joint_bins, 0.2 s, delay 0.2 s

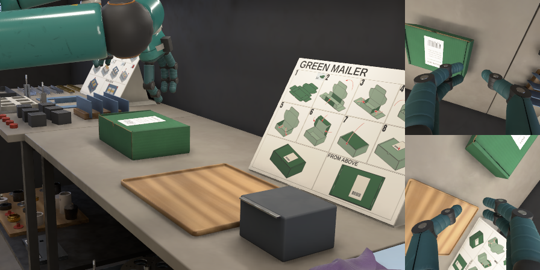R joints 98 49 -61 93 83 -86 30, 558 -70 194, 31 16 -94, 76 55 34, 35, tips 0 -27 146, 12 25 147, -12 25 147. L joints 96 72 -63 69 103 -97 -60, 565 351 225, 7 -18 -98, -14 97 -19, 30, tips 0 24 146, 12 -23 147, -12 -23 147. Torso joints 465. Base. Camera -10 -1194 385, 50 83 -23, 86 -51 1

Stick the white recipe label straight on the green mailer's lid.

128 128 128 128 128 128 128 70 128 128 128 128 128 128 128 128 128 127 128 128 129 128 129 128 61 128 128 128 128 128 128 128 128 128 128 128 128 128
